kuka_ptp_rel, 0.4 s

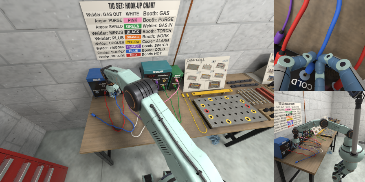R joints -27 57 48 -7 63 -58, 617 306 69, 11 -1 -99, 3 100 0, 2, tips 0 -15 146, 4 3 147, -6 5 143. Torso joints 283. Base. Head -8 46. Camera 50 199 685, 69 -10 -72, -14 -99 0

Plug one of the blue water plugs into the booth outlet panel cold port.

PTP_REL {A1 -0.48, A2 -2.79, A3 5.63, A4 -0.36, A5 -2.82, A6 0.96}
GRIP(26.5)
SET_thumb({thumb_x 0.0, thumb_y 6.2, thumb_z -4.6})
SET_index({index_x -6.5, index_y -3.1, index_z -8.5})
SET_middle({middle_x 6.7, middle_y -4.1, middle_z -7.5})
